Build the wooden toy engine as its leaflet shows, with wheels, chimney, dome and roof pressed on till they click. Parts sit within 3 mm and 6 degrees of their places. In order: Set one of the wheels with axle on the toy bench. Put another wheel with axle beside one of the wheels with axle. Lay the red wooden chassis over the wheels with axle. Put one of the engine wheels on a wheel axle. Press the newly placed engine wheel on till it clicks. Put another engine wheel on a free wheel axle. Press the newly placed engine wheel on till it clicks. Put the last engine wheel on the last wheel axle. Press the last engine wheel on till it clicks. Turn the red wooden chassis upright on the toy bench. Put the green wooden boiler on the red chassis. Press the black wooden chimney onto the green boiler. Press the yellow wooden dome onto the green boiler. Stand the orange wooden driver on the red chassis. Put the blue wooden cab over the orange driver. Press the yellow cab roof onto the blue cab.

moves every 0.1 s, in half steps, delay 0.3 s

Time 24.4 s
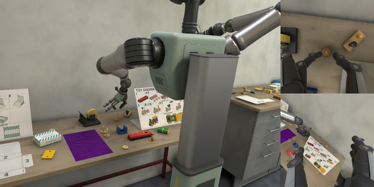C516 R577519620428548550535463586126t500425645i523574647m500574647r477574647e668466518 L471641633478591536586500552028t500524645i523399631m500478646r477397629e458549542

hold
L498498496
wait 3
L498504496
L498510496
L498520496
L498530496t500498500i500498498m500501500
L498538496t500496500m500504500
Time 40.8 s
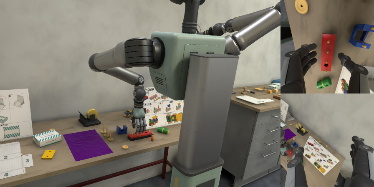C516 R577519619428548550535463586126t500425645i523574647m500574647r477574647e668466518 L507651566500600500452500588059t500539645i523463646m500463647r477463646e448545537

L498528496
L498516498
L500508498
hold
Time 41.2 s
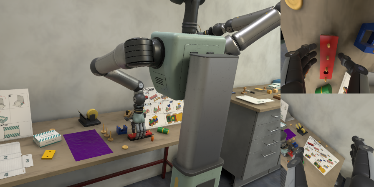C516 R577519620428548550535463586126t500425645i523574647m500574647r477574647e668466518 L507660567500600500452500588059t500539645i523463646m500463647r477463646e450550537

hold
Lt500498500i500502500m500502500r500502500
Lt500495500i500505500m500505500r500505500
Lt500492500i500508500m500508500r500508500
Lt500489500i500510500m500511500r500510500
Lt500488500i500511500m500511500r500511500
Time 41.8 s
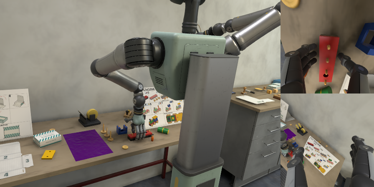C516 R577519619428548550535463586126t500425645i523574647m500574647r477574647e668466518 L507661567500600500452500588058t500539645i523463646m500463647r477463646e451552537

Lt500494499i500503500m500503500r500503500
Lt500487496i500505498m500505498r500505498
Lt500478492i500510497m500510497r500509497
Lt500477492i500511497m500511497r500511497
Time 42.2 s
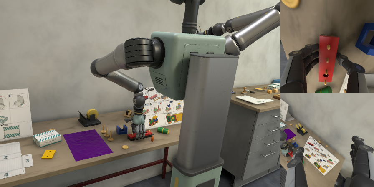C516 R577519619428548550535463586126t500425645i523574647m500574647r477574647e668466518 L507661567500600500452500588040t500531645i523472647m500472647r477472647e451552537

Lt500477492i500514497m500514497r500513497
Lm500514496
hold
hold
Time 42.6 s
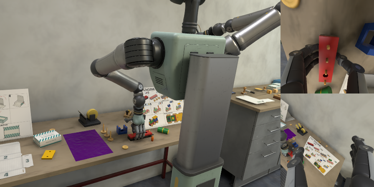C516 R577519620428548550535463586126t500425645i523574647m500574647r477574647e668466518 L507661567500600500452500588038t500529644i523472646m500472647r477472646e451552537

L498492498
L500484498
L502466498502504498500
L508452501504510496500
L517440510509522495500e489458507
L530436517515536493500
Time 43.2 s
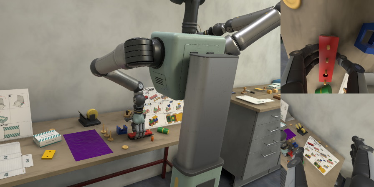C516 R577519620428548550535463586126t500425645i523574647m500574647r477574647e668466518 L507659567500600500452500588038t500529644i523473647m500473647r477473646e450551537

L544444524523550492500
L553458529527558491500
L561468536533562493500
L565476539535562495500
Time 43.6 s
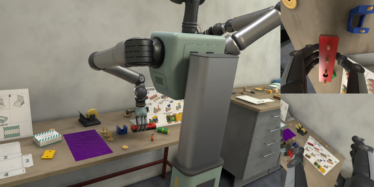C516 R577518619428548550535463586126t500425645i523574647m500574647r477574647e668466518 L512646570505599509471493596038t500529644i523473647m500473647r477473646e448543538

L566484539536562498500
L566488541536558500500
L563492536532548501500e524500517
L555496532528538503500e526498519
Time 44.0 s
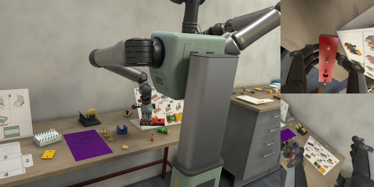C516 R577518619428548550535463586126t500425645i523574647m500574647r477574647e668466518 L526640579518595527517470594038t500529644i523473647m500473647r477473646e448539539

L540496524520526502500
L525496515510512501500
L512498505504504498500
hold
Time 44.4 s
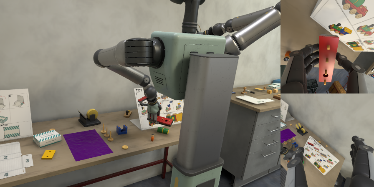C516 R577519620428548550535463586126t500425645i523574647m500574647r477574647e668466518 L540639588528587540547451574038t500529644i523473647m500473647r477473646e453539543

hold
hold
hold
hold
